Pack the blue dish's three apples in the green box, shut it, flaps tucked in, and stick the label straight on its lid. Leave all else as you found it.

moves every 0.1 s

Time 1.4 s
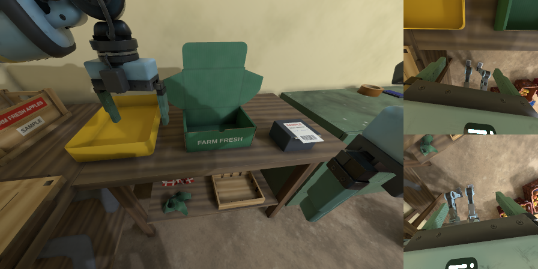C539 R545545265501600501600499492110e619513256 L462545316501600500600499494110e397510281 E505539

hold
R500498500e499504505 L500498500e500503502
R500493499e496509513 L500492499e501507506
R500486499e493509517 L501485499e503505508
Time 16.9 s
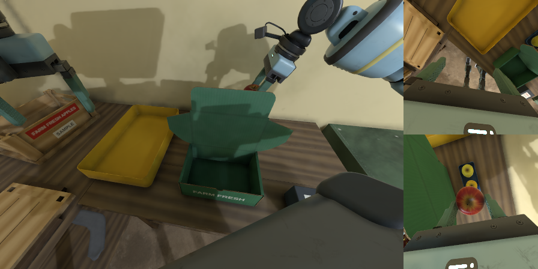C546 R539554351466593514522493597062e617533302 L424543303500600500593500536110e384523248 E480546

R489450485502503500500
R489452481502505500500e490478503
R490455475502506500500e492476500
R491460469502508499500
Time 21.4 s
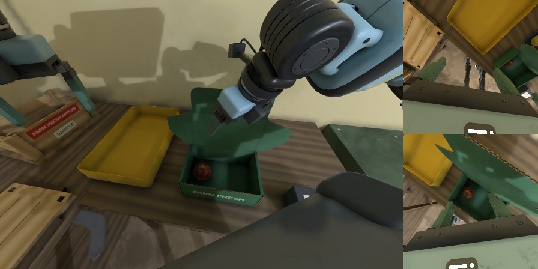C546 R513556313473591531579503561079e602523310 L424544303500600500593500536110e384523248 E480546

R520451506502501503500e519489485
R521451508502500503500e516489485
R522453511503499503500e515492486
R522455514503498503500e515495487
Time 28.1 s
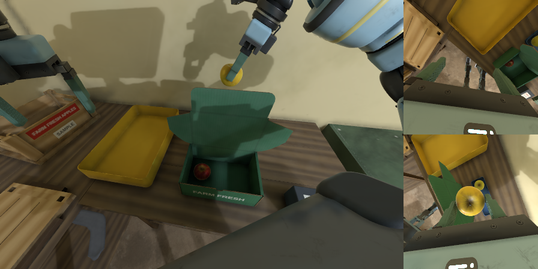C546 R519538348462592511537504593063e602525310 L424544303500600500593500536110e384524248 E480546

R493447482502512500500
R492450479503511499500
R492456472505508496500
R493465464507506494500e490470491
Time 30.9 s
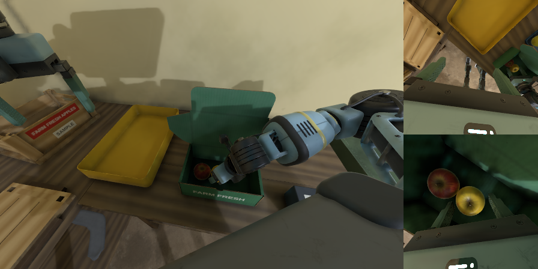C546 R515617311480594528580500560079e600549314 L424543303500600500593500536110e384523248 E480546

hold
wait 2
R500481500
R499461500499500501500
R497450499499499501500e504472498
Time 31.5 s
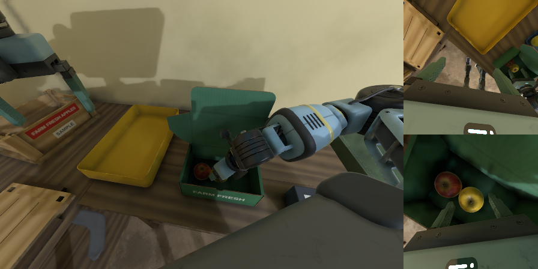C546 R515612310480594528580500560079e601545313 L424543303500600500593500536110e384523248 E480546

R495448498498498501500e503471498
R492446498497497502500e501470497
R490448497496496503500
R488447496496494504500
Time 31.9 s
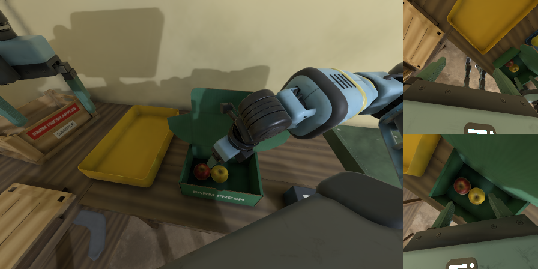C546 R512587310476594523578505563079e602534312 L424544303500600500593500536110e384524248 E480546

R487448496496493504500
R487448498495492504500
R487448499495491505500e496481497
R489447502496491505500e497482497
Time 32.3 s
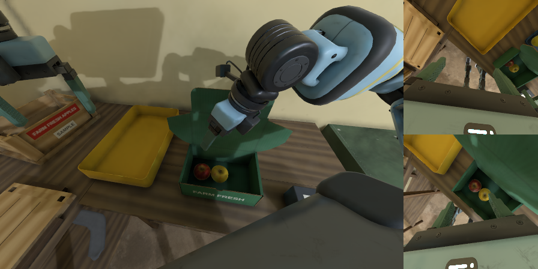C546 R507564308468594513569514571079e601525311 L424544303500600500593500536110e384524248 E480546

R491448505498490505500e495485498
R494449511499489506500e497489498
R498450518500488507500e498492498
R504456527503487507500e502495497
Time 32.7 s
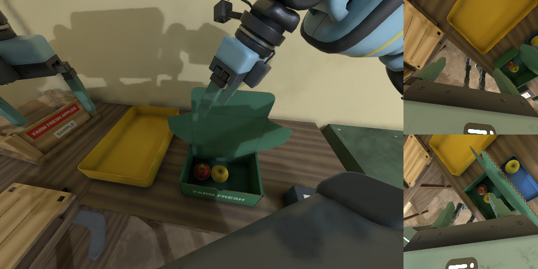C546 R504542312459591505555521581079e600520310 L424544303500600500593500536110e384524248 E480546

R510462534506486507500e504501498
R516473541508486507500e507506498
R520485546510487506500
R521498548511487505500
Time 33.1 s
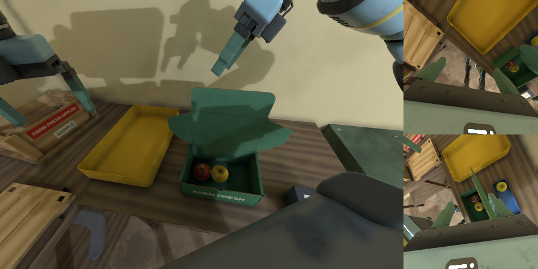C546 R510529329449586504534516592079e603522309 L424544303500600500593500536110e384524248 E480546

R519511546511488504500
R515524542510488502500
R510535537508488500500
R505543530506489498500e499516504
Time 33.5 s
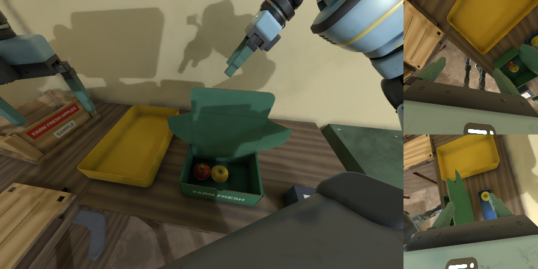C546 R516538348444583505516505599079e605530310 L424544303500600500593500536110e384524248 E480546

R501548525504491496500e497514503
R498550520503492495500
R497552517502492495500
R496552514502493494500
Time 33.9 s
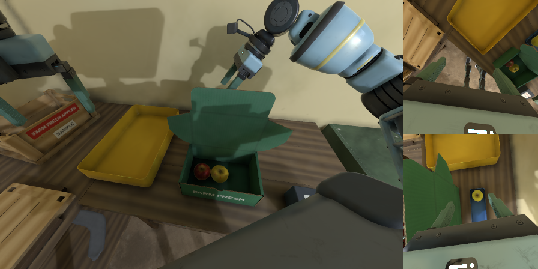C546 R516556356448586502504500600079e603537312 L424544303500600500593500536110e384523248 E480546

R494553512501493494500
R493551510501494494500e487514507
R493553509501494493500e484513508
R493552508500495493500e482515508
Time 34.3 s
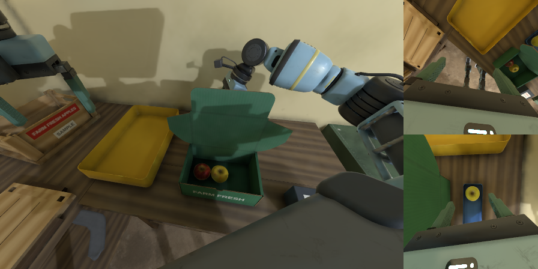C546 R513581362457590498492498600079e597544315 L424544303500600500593500536110e384524248 E480546

R492552506500495493500e482517507
R493545505500496494500e483514506
R495536503500497495500
R497520502
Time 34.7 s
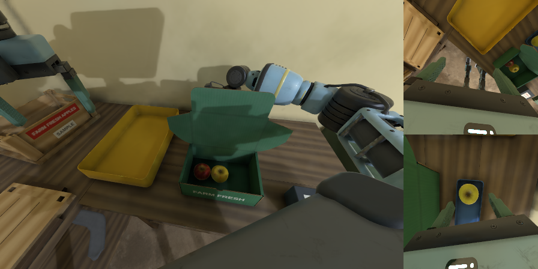C546 R510601364466594495486500599079e589550318 L424544303500600500593500536110e384523248 E480546

hold
R500500500500500500500
hold
R500502500500500500496
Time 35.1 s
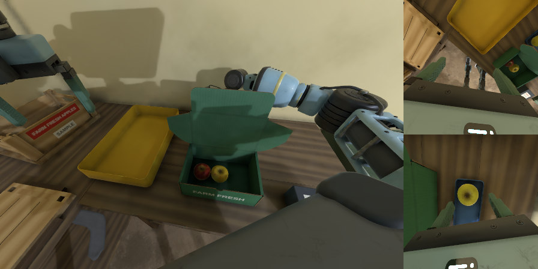C546 R509603364466594495485500599079e588551318 L424544303500600500593500536110e384523248 E480546

R499513499
R499526497
R496530497
R494526498500500500496
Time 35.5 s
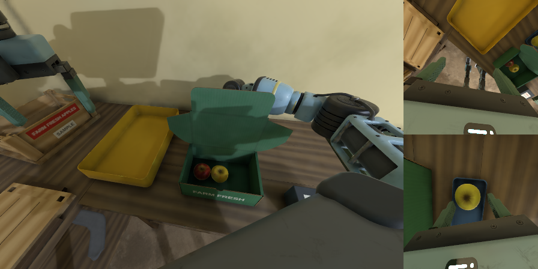C546 R508613363466594495485500599071e588555318 L424544303500600500593500536110e384524248 E480546

R494518499
R496511500
R498505500
hold
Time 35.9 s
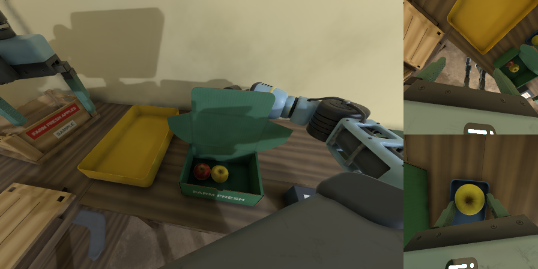C546 R506617363466594495485500599071e586558318 L424544303500600500593500536110e384524248 E480546

hold
R500500500500500500496
hold
hold
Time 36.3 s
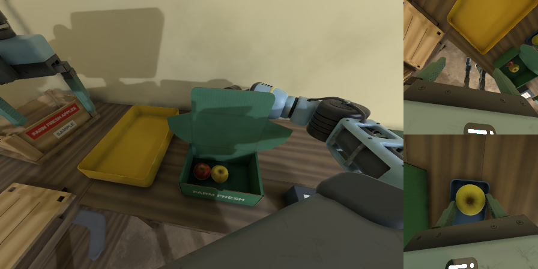C546 R506617363466594495486500599067e586558318 L424544303500600500593500536110e384524248 E480546

R500500500500500500496
hold
R500500500500500500496
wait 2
R500497500500500500506
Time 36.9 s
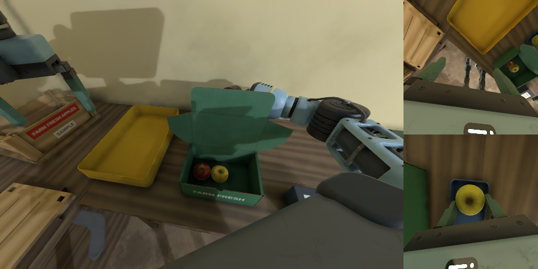C546 R506617363466594495486500599062e586558318 L424544303500600500593500536110e384524248 E480546

R500483500e502489501
R500468500
R500463500
R500470500
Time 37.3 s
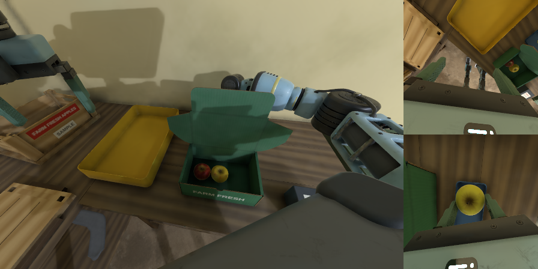C546 R507605363466594495486500599062e587553319 L424544303500600500593500536110e384524248 E480546

R500482501
hold
hold
hold
R505482498501498501500
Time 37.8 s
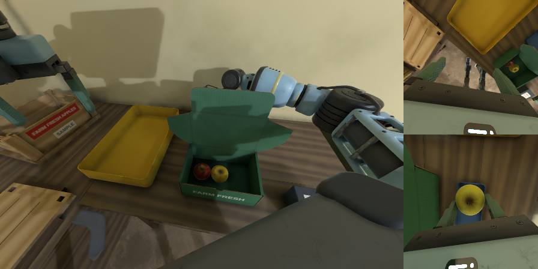C546 R507602363466594495486500599062e587551319 L424544303500600500593500536110e384524248 E480546

R511463495501497502500
R516451493502496503500e518479495
R517451492502496502500e519478493
R517449491502496502500e517481493
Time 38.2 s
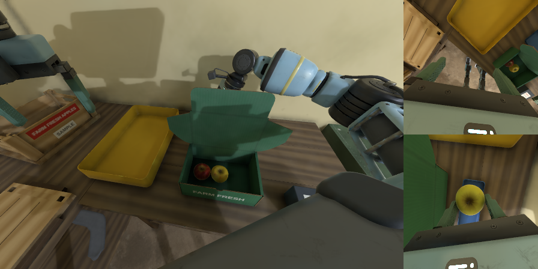C546 R513584361464593496480496598062e594544316 L424544303500600500593500536110e384524248 E480546

R516450490501496502500e514482493
R516449489501496503500
R516449487501496503500
R515451486501497502500
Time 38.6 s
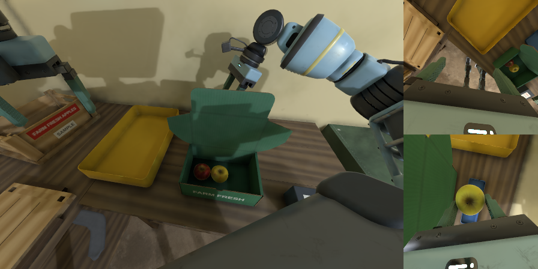C546 R520563356461592496475494597062e601537313 L424544303500600500593500536110e384524248 E480546

R514450484501497502500
R514451481501497502500e510482491
R514453478500498502500e512482489
R513454473500499503500
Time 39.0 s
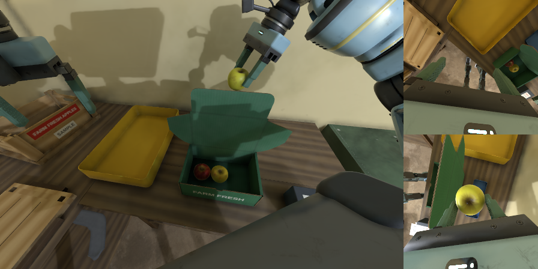C546 R526542348458591496471491595062e605530310 L424544303500600500593500536110e384524248 E480546

R510459468
R506465461499501502500
R503474454497503502500
R499489450496505501500e516496487
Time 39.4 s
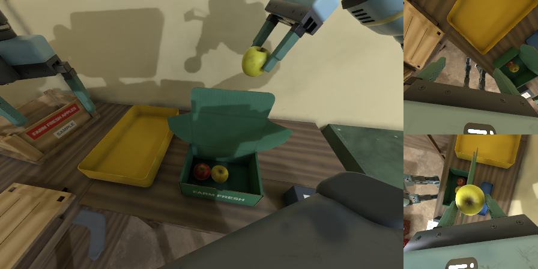C546 R530527331455589496474492596062e610525305 L424544303500600500593500536110e384524248 E480546

R495503449496506500500e516498487
R494518453496507500500
R495531459496508499500
R497543469496508498500
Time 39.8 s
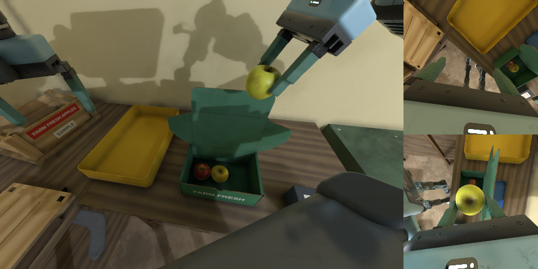C546 R529533311456590496484496599062e617526300 L424544303500600500593500536110e384524248 E480546

R498549478497507498500
R500553486498506498500
R502554492499506497500e513514489
R503554496499505497500
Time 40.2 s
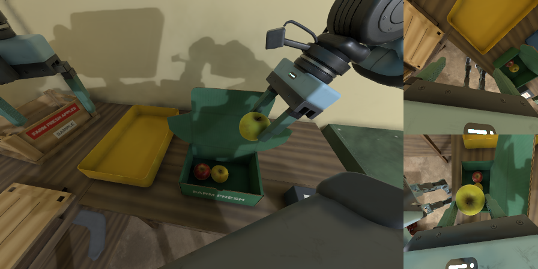C546 R529556304459591498494499600062e623534296 L424544303500600500593500536110e384524248 E480546

R503554499499505497500
R503555502500505497500
R504554504500504497500
R505554505500504497500
